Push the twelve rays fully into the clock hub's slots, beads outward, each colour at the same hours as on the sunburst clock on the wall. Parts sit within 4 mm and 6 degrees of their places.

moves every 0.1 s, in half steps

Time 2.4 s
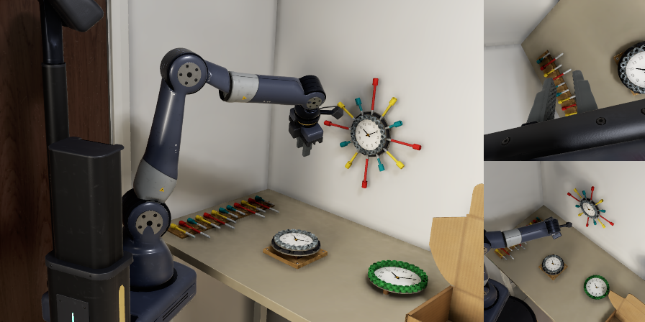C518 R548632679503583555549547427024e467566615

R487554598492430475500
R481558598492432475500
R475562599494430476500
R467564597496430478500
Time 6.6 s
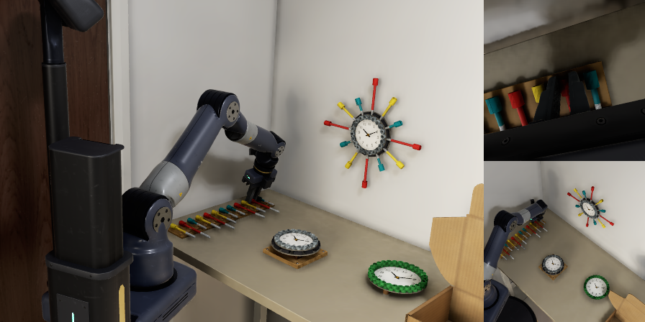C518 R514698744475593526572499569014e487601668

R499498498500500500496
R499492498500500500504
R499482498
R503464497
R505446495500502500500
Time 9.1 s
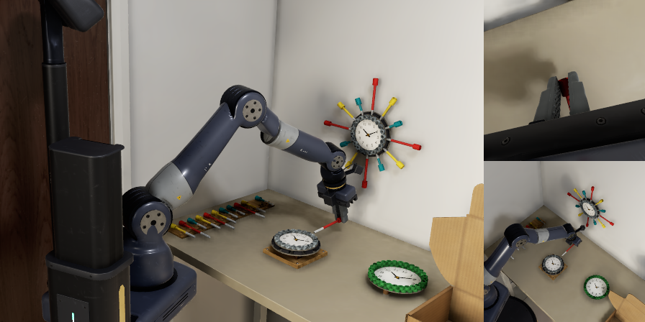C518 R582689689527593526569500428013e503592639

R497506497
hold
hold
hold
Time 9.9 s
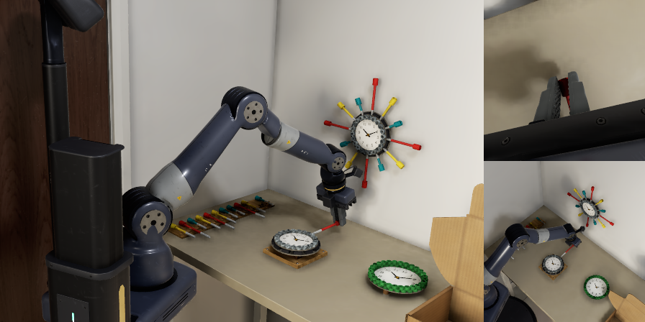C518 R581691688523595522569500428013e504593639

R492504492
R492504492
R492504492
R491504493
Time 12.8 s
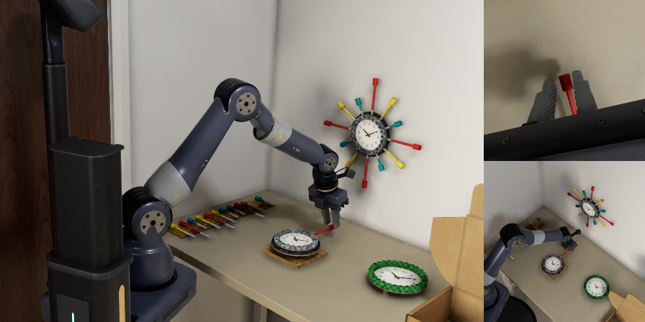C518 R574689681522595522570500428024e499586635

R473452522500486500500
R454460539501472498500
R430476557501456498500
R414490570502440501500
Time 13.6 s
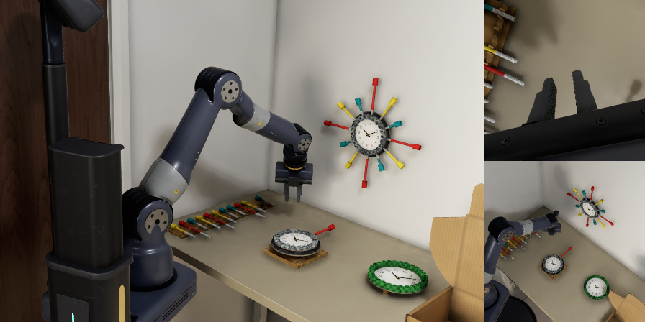C518 R543680708502594533600499496024e487581642

R397506586504422501500
R398512584502422501500
R406518578501430502500
R417524568501440502500
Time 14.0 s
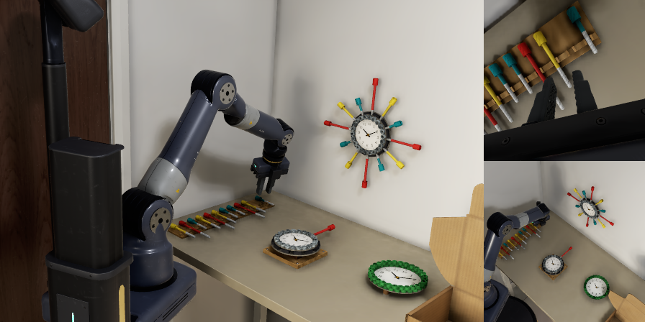C518 R521683726483594529586500551024e484585653

R436526553502458501500
R454522537502474501500
R476512520502488501500
R490506507502496501500
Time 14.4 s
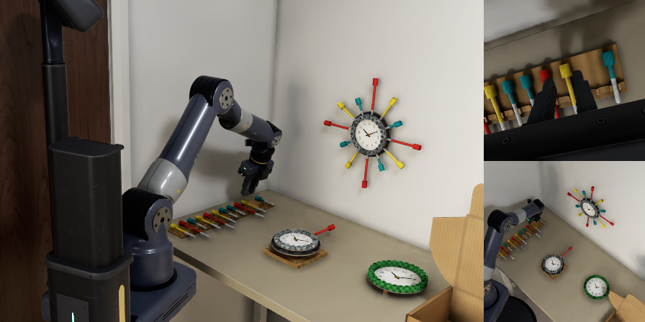C518 R511688735477594525572499569024e482590660

hold
hold
hold
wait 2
R501498496
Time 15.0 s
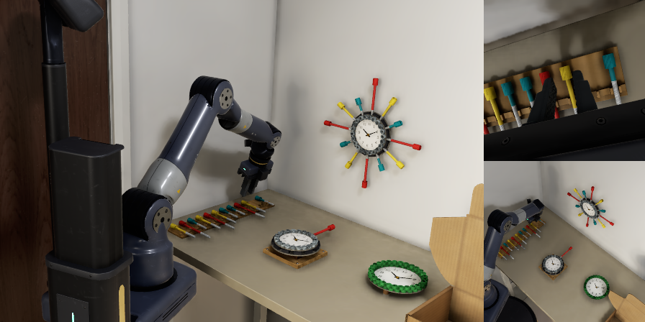C518 R510688735476594526572499569024e482590660

hold
hold
hold
R495518503
R492534508
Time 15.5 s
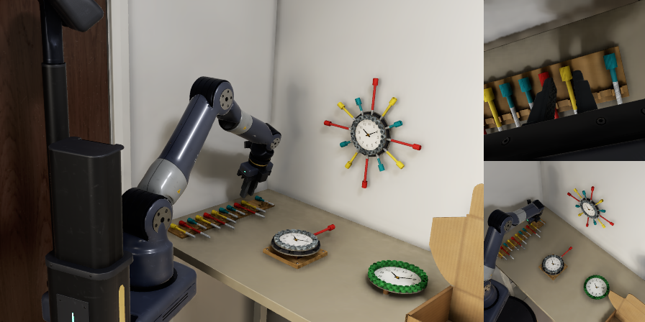C518 R510691736476594526572499569024e482591661

R489540511
R489534509
R492524506
R495514503
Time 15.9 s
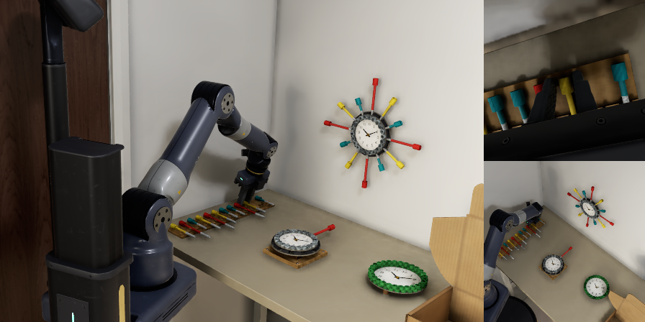C518 R508697738476594526572499569024e483594664

R498506499
R501500498
hold
hold
R501498498500500500485
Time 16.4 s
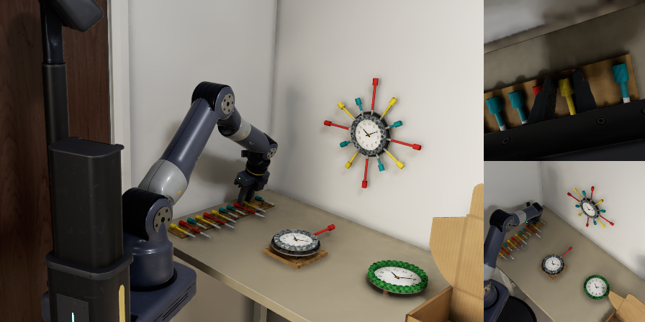C518 R508698738476594526572499569024e483595665

hold
hold
hold
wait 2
R498496499
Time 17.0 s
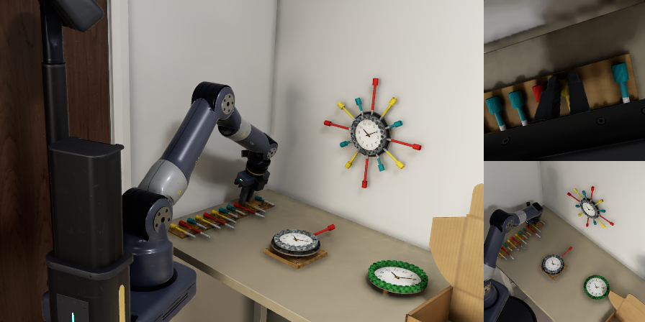C518 R508698738476594526572499569013e483595665

R498488499
R501476498
R504456495500502500500
R510440488500504500500
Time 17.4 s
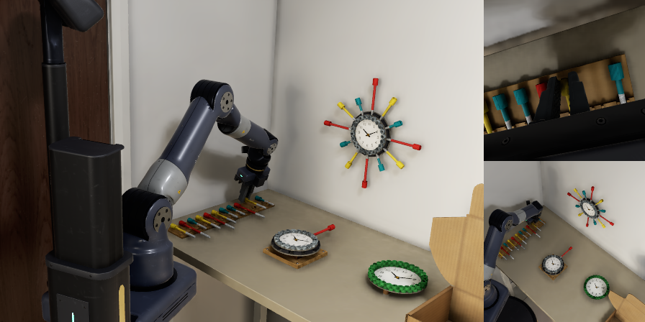C518 R508693738477594526573499569013e482593663

R525438476500516500500
R544448460500530500500
R564468441500546500500
R583484426500564500500
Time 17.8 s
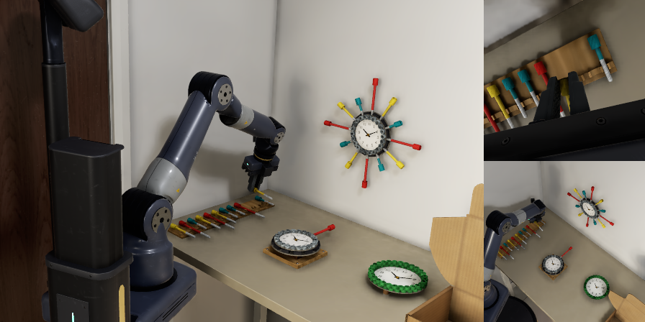C518 R518682730483594530586499552013e482586654

R592494416500576500500
R597498411500582500500
R599498413501584498500
R599498411499586498500
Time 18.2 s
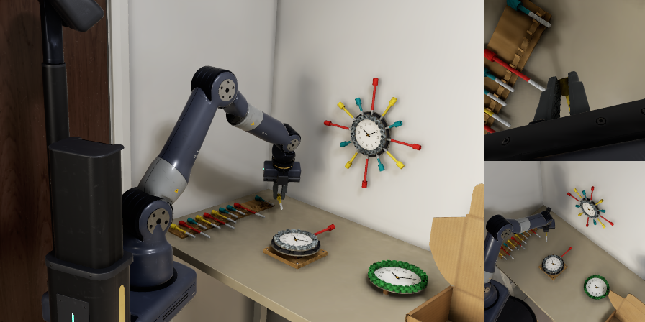C518 R538682711502593536600500495013e485581643

R599498411498586499500
R597500413500586500500
R599500411501586498500
R597498411499584498500
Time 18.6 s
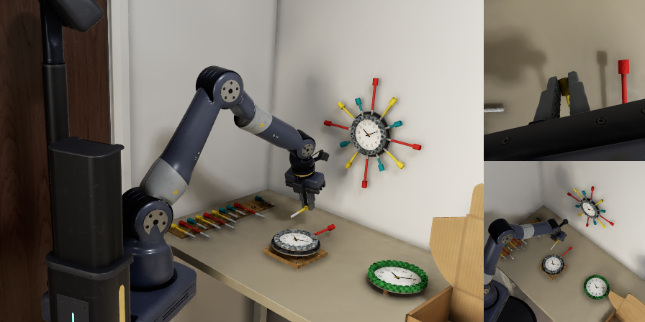C518 R560681692523593528576500435013e488580636

R597498413498578499500
R597500413498572499500
R593502418498558499500
R581506427498540499500
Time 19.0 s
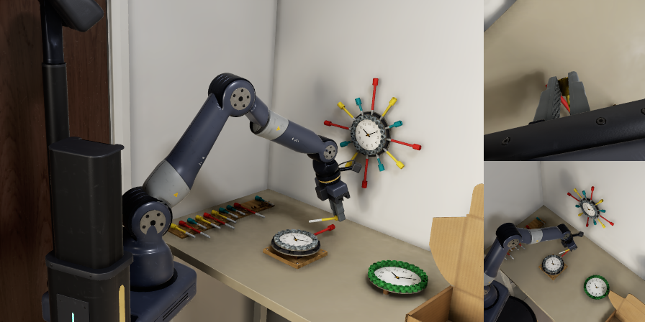C518 R581682673533594512534500406013e497584633

R557518443501520498500
R535528458501508498500
R509532475
R493530488
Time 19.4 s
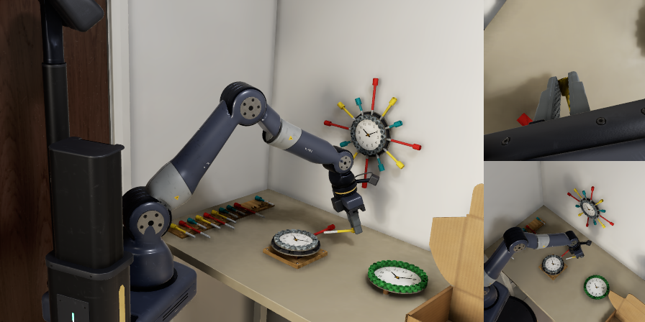C518 R590687664534594509524500403013e503588631

R491520495
R492510498
hold
hold
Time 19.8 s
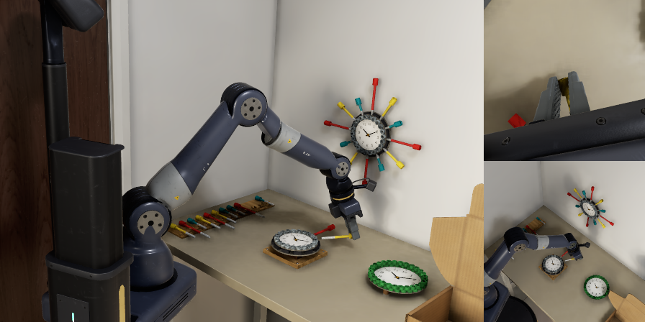C518 R588690663535593508524500403013e503588631

R498500499
hold
hold
hold
R498498499
R498498501
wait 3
R497500497
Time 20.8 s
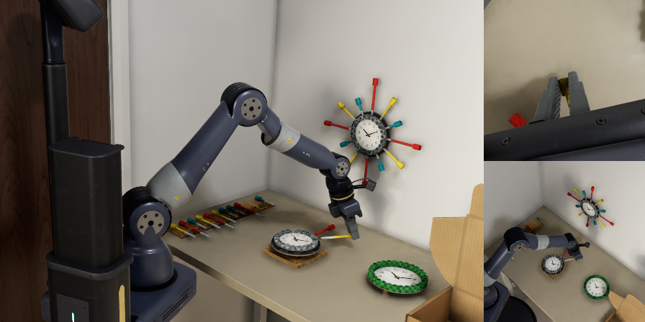C518 R588690664535593508524500403013e503589631

R493502496
R490504497
R490504497
R490504497
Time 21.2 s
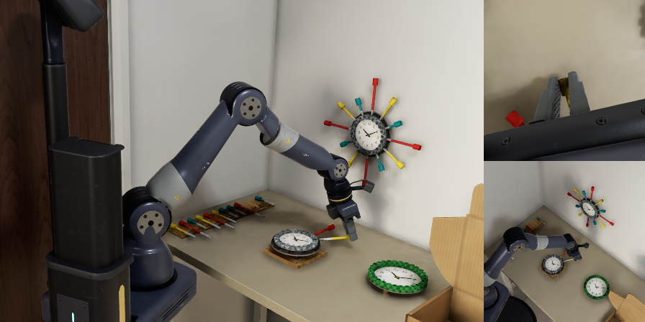C518 R587691663535593508524500403013e503588631

R490504497
R488504497
R488502497
R488500497
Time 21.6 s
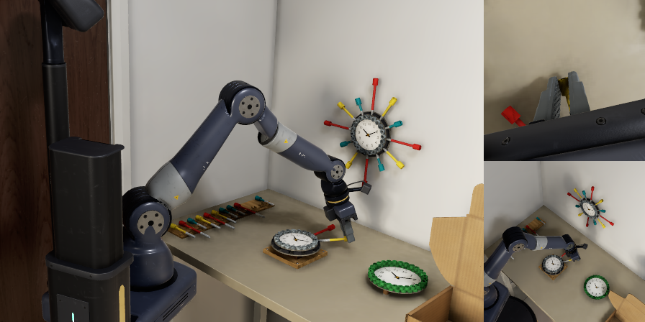C518 R585692662535593509524500403013e502587631

R487500496
R485500496
R485498496
R485498496
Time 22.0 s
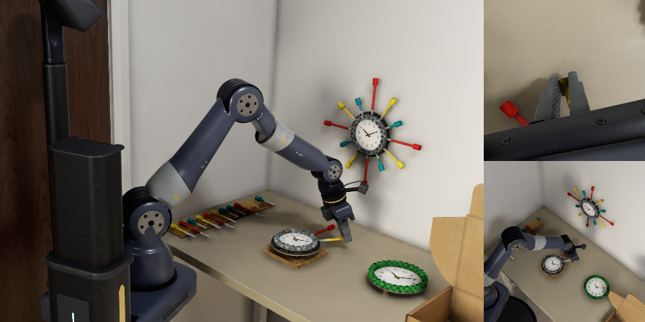C518 R582692662535593509524500403013e500586631

R485498496
R485498496
R485498496
R485500496
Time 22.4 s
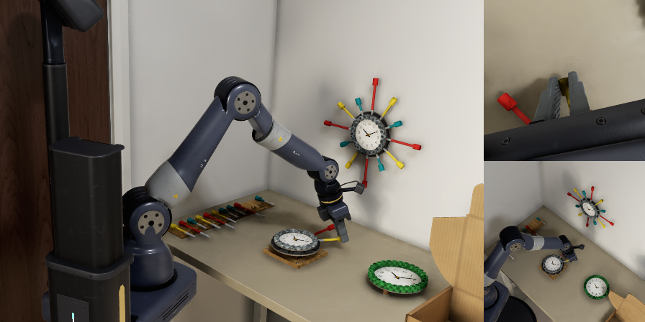C518 R580692662535593509524500403013e499585630

R485498496
R487498494
R489498495
hold
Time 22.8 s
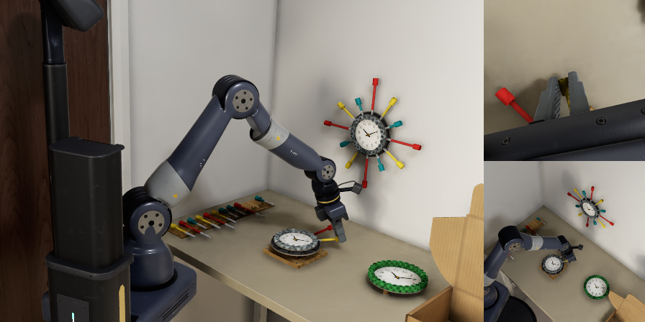C518 R578692661535593509524500403013e498584630

R490500497
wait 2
R493500496499500502511
hold
R497500497
